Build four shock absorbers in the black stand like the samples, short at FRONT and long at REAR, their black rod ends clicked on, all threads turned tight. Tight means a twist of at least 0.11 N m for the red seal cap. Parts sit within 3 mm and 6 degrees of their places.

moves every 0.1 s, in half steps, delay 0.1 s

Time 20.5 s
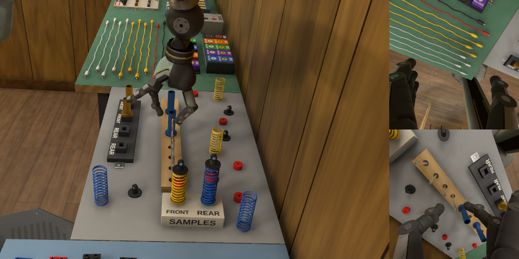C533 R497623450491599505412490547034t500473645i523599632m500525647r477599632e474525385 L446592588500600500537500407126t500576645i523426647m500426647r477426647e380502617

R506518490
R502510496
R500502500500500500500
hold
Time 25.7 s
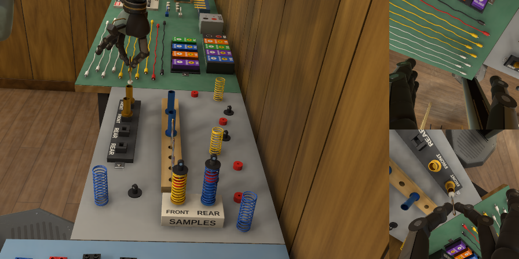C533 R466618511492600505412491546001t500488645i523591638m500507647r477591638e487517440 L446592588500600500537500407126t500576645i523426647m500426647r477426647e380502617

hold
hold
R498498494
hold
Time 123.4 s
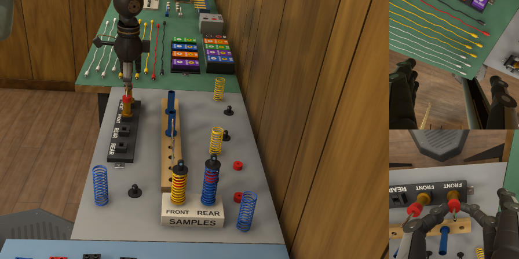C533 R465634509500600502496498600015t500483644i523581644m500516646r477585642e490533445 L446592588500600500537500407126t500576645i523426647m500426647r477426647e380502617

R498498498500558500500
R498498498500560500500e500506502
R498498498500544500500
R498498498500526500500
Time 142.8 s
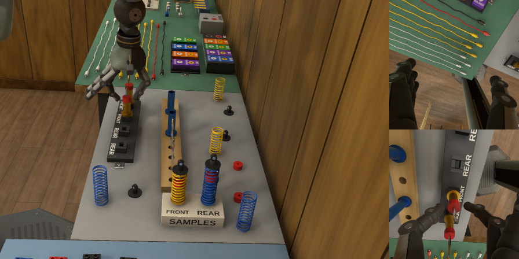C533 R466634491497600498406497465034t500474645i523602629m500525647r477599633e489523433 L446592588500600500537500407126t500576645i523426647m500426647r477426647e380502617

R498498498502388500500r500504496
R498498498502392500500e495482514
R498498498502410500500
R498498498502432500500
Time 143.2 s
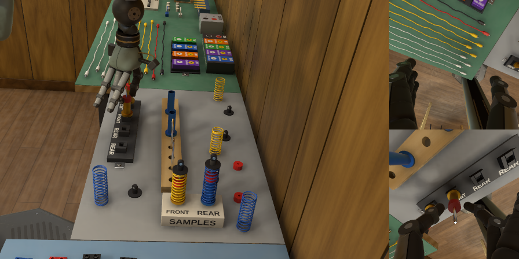C533 R466634491499600497468497405034t500474645i523602629m500525647r477598633e487518437 L446592588500600500537500407126t500576645i523426647m500426647r477426647e380502617

R498498498502462500500r500504496
R500498498
hold
hold
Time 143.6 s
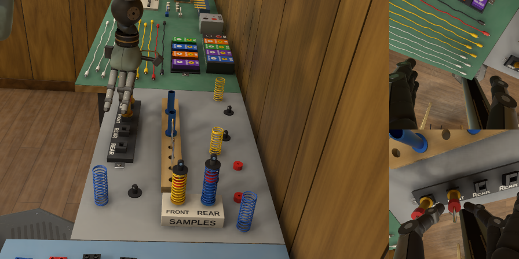C533 R466634491499600498484498401034t500474645i523602629m500525647r477598633e487518437 L446592588500600500537500407126t500576645i523426647m500426647r477426647e380502617

Rt500502500m500498500
R500500496500502500500t500506500m500495500
R500502496t500509500m500491500
Rt500505500m500495500
Rt500505500m500495500
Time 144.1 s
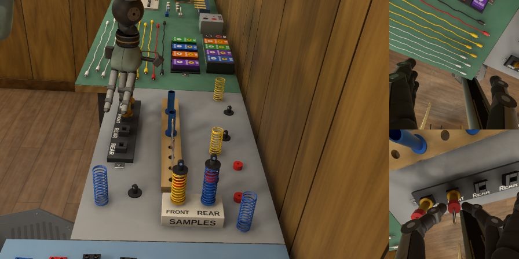C533 R467634491499600498483498401023t500479645i523602629m500519647r477598633e487518437 L446592588500600500537500407126t500576645i523426647m500426647r477426647e380502617

Rt500505498m500492497
Rt500515494i500495504m500477490r500502499
Rt500518492i500494505m500472486r500498502
Rt500518492i500494505r500495504
Rt500519492i500494505m500474487r500493505
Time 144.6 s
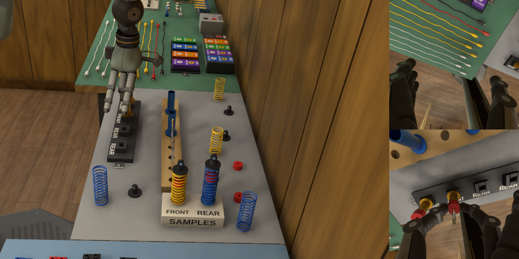C533 R467634491499600498483498401016t500482644i523598633m500516646r477598634e487518437 L446592588500600500537500407126t500576645i523426647m500426647r477426647e380502617

Rt500515494i500494505m500479491r500493505
Ri500493505
Ri500493504r500494504
Ri500496503
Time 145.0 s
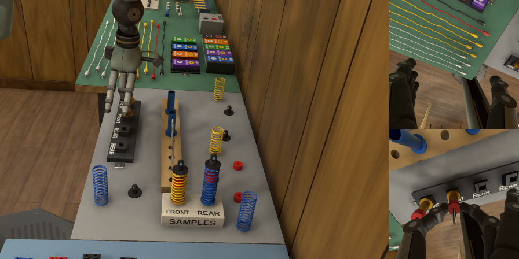C533 R467634491499600498483498401016t500482644i523591639m500516646r477590639e487518437 L446592588500600500537500407126t500576645i523426647m500426647r477426647e380502617

Ri500495503
Ri500494503
Ri500498501
Ri500498501
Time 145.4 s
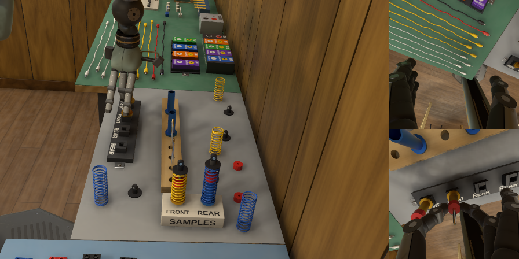C533 R467634491499600498483498401016t500482644i523584642m500516646r477586642e487518437 L446592588500600500537500407126t500576645i523426647m500426647r477426647e380502617

R498500498500504500500i500497501
R498500498500522500500
R498498498500538500500
R500500498500528498500i500496502
R498500498
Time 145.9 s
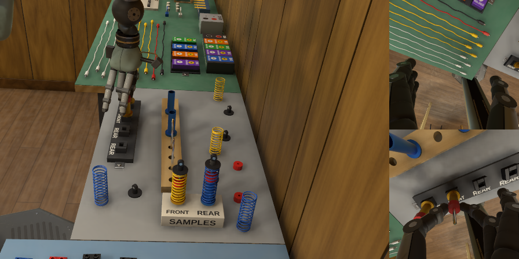C533 R467634491499600498468498405016t500482644i523581644m500516646r477586642e488519436 L446592588500600500537500407126t500576645i523426647m500426647r477426647e380502617

R498498498500502500500t500518493m500474488
Rt500521491i500499500m500470485
Rt500524489m500466481
R498500498500502500500t500528485m500460475
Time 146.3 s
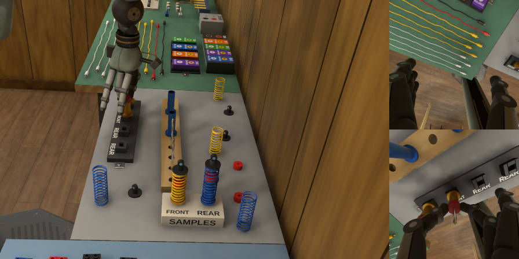C533 R467634491499600498464497407016t500482644i523578645m500516646r477586642e488519436 L446592588500600500537500407126t500576645i523426647m500426647r477426647e380502617

R498500498500512500500t500530483m500457471
R498500498500520500500e500500500
R498500498502516500500
hold
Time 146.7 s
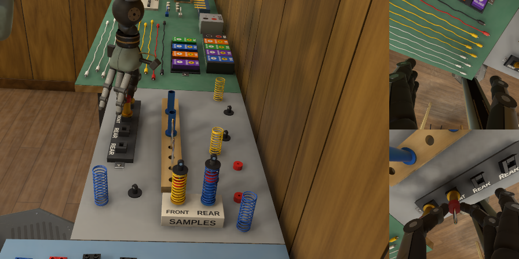C533 R467634491499600498456497410015t500483644i523578645m500516646r477586642e488519436 L446592588500600500537500407126t500576645i523426647m500426647r477426647e380502617

hold
Rt500523489m500465481
Rt500508497m500487495
Rt500499500m500500501
Rm500501500
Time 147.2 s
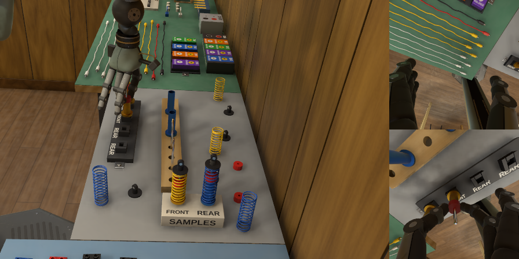C533 R467634491499600498456498410016t500483644i523578645m500517646r477586642e488519436 L446592588500600500537500407126t500576645i523426647m500426647r477426647e380502617

hold
Rt500500499m500500499
Rt500498500m500502500
R500496498t500492500i500508496m500506500r500505496
R500484498t500487500i500514493m500511500r500509494
R498470498t500488500i500514492m500511500r500510493
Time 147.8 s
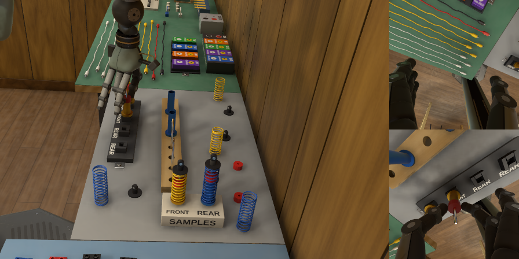C533 R467634491499600498455498411027t500477644i523581643m500522646r477587641e487518435 L446592588500600500537500407126t500576645i523426647m500426647r477426647e380502617

R498454498i500513491m500507500r500511492
R500440498i500512491r500506495
R500436498r500507494
R498442498e481460487
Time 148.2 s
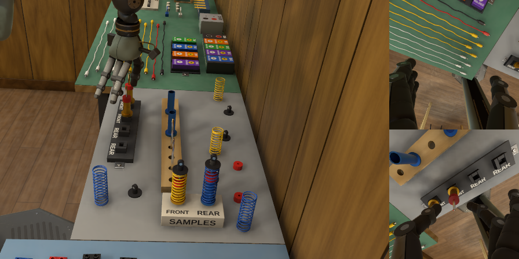C533 R467625491499600499455498411045t500468644i523595634m500531646r477598634e486513432 L446592588500600500537500407126t500576645i523426647m500426647r477426647e380502617

R500454498498500500500i500503497
R500464498i500502498
R498480498
hold
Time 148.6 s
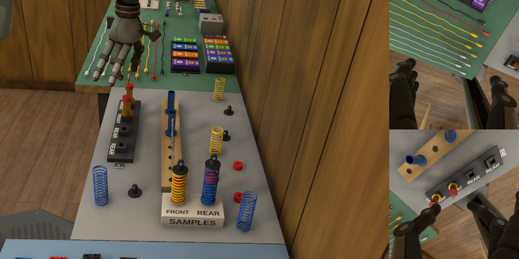C533 R467614491499600498455498411046t500467644i523602630m500531646r477602630e482505429 L446592588500600500537500407126t500576645i523426647m500426647r477426647e380502617

hold
hold
B496498495
B485492483
B473486470
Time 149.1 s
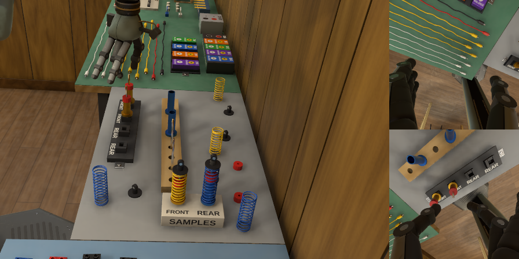C533 R466614490499600498454497411046t500467644i523602629m500531646r477602630e481505429 L446592588500600500537500407126t500576645i523426647m500426647r477426647e381502617

B468483463
B473486469
B486492484
hold
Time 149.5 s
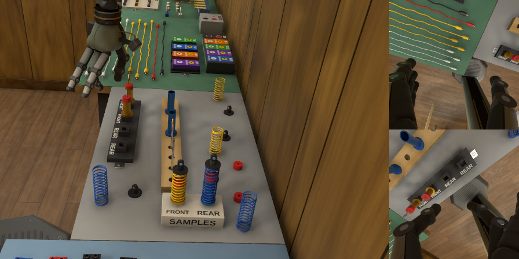C533 R455613467499600499446499416046t500467644i523602629m500531646r477602630e465505406 L445591566501600501527501404126t500576645i523426647m500426647r477426647e384502604

hold
hold
hold
hold
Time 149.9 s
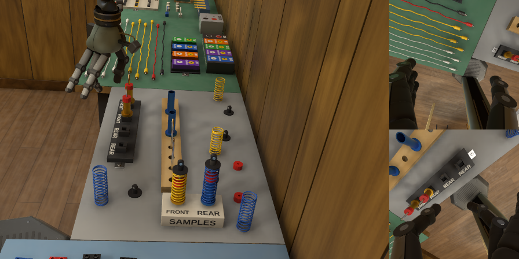C533 R458614471498600497446497416046t500467644i523602629m500531646r477602630e466506407 L448593570500600499527499404126t500576645i523426647m500426647r477426647e385502604

hold
hold
hold
hold
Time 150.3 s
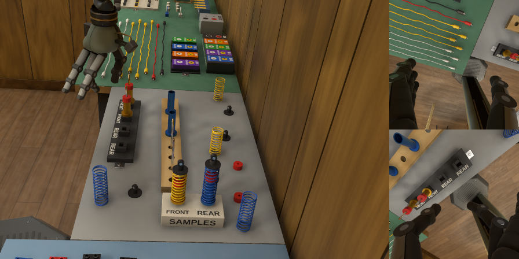C533 R457614469499600498446498416046t500467644i523602629m500531646r477602630e466505407 L446592568500600500527500404126t500576645i523426647m500426647r477426647e385502604

R514492501500502500500m500499500
R528484501500504500500t500500501m500500501
R552488502500506500500t500508499i500499501m500487497r500499501
R576498505498510500500t500501501i500501500m500499500r500500499
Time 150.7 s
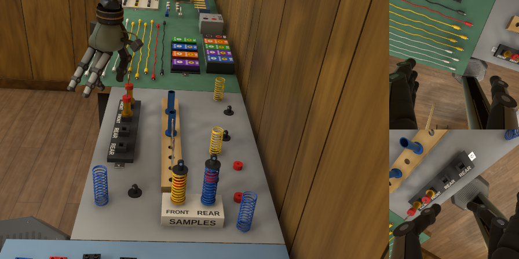C533 R462612470498600498444497417046t500467645i523602629m500530647r477602630e466505406 L447592569500600500527500404126t500576645i523426647m500426647r477426647e385502604

R599508510498514500500t500501500m500498500
R607516513498516500500t500500501m500504501r500501499e513518529
R603522511498516500500r500504496e514520535
R586526508500514500500t500501500r500504496e516526535
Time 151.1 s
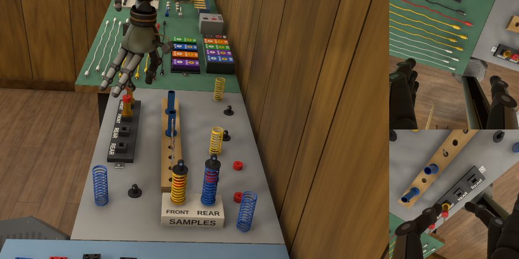C533 R480614472497600497437496423040t500469645i523603629m500527646r477599632e468508409 L447592569500600500527500404126t500576645i523426647m500426647r477426647e385502604

R566530505500512500500
R548532504500508498500r500504496
R528530501500504498500r500504496
R512522499r500504496
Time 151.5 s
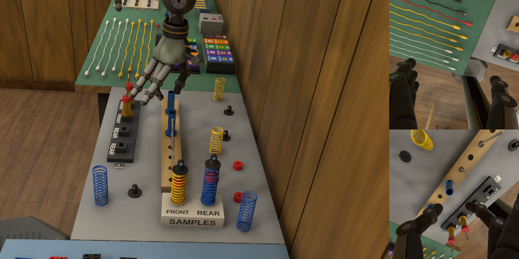C533 R496620474496600496430494429040t500470645i523603629m500528646r477600632e471514416 L447592569500600500527500404126t500576645i523426647m500426647r477426647e384502604

R502512498
hold
R496498498500502500500
hold
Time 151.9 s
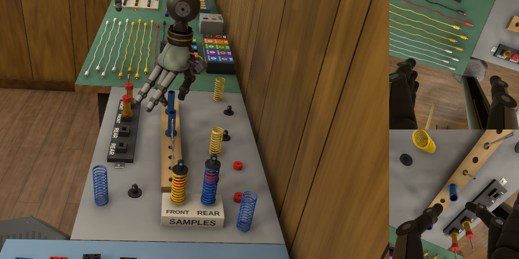C533 R498624474496600496430495429040t500470645i523603629m500528646r477600632e472516417 L447592569500600500527500404126t500576645i523426647m500426647r477426647e384502604

hold
R498518498t500502500m500499500r500503497
R498536498t500505500m500496500e510530504
R498544496e514546499
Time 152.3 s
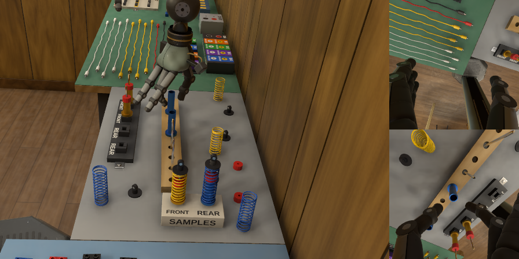C533 R498626474496600496429494429039t500471645i523603629m500528646r477599632e473519417 L447592569500600500527500404126t500576645i523426647m500426647r477426647e384502604

R498544496t500505500m500496500
R498536496t500505500m500496500
R498524498t500505500m500496500
R498512498t500505500m500496500
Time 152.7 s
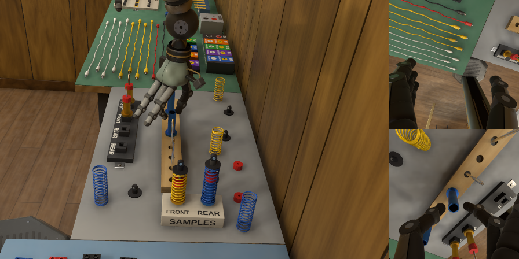C533 R498635474496600496429494429028t500477645i523603629m500523646r477599632e474525418 L447592569500600500527500404126t500576645i523426647m500426647r477426647e384502604

R498504498t500505500m500496500
Rt500505500m500496500
R498500498t500505500m500496500
Rt500505500m500496500
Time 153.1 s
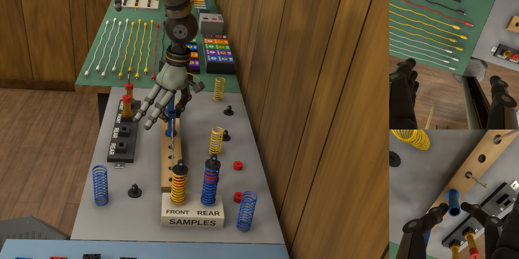C533 R498636474496600496429494429019t500482645i523603629m500518646r477599632e475526418 L447592569500600500527500404126t500576645i523426647m500426647r477426647e384502604

R498496498t500501500m500500501
R498484498t500502499i500499501m500495498r500503498
R496468498t500504498i500495504m500491496r500499501
R480456499i500494505r500496503
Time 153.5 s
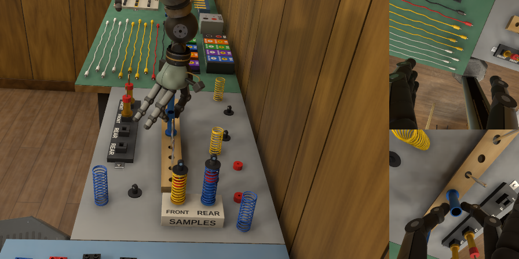C533 R497634474496600496429494429017t500483645i523603629m500518647r477600632e474524417 L447592569500600500527500404126t500576645i523426647m500426647r477426647e384502604

R458454498t500506498i500494505r500494505
R430462499i500494505m500493498r500494505
R410478498500502500500i500494505r500494504
R408488498i500493505r500497502
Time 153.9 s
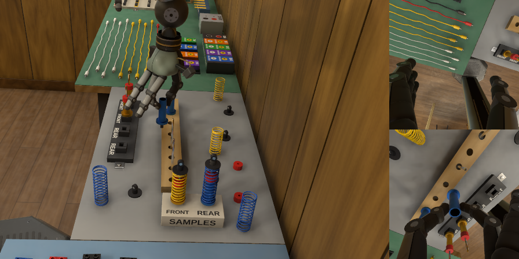C533 R489627474496600496429495429015t500484645i523596634m500516646r477595636e473520413 L447592569500600500527500404126t500576645i523426647m500426647r477426647e384502604

R416496500500502500500i500497502m500492498r500498501e498492498
R430502499r500496502
R446504498i500498501
R464506498i500497502r500495503
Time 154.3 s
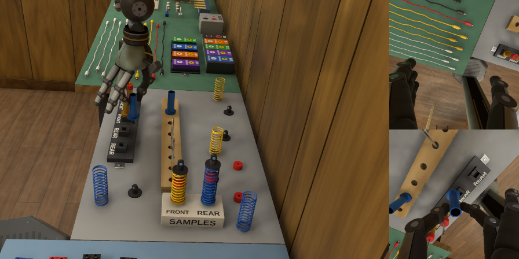C533 R470626474497600496428495430015t500484645i523591638m500517646r477589639e472518412 L447592569500600500527500404126t500576645i523426647m500426647r477426647e385502604

R478508499500500502500r500495503
R488506499i500497502r500495503
R496502498
R498500498
